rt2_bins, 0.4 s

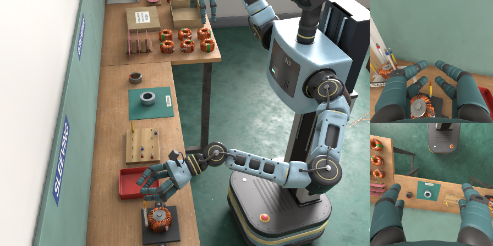R 372 -175 1193, 0 0 -100, 0 100 0, 112, tips 19 -66 131, 19 66 131, -19 66 131, -19 -66 131. L 709 345 948, 96 9 -26, 9 -100 0, 14, tips 19 15 131, 19 -15 131, -19 -15 131, -19 15 131. Base. Camera 792 1031 1817, -21 -71 -67, -96 29 -1

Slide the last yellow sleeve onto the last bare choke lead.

0 128 128 128 128 128 128 0 128 128 128 128 128 128 128 128 128 128 128 128 120 68 143 129 135 111 224 128 128 128 128 128 128 128 128 128 128 128 128 128 128 128
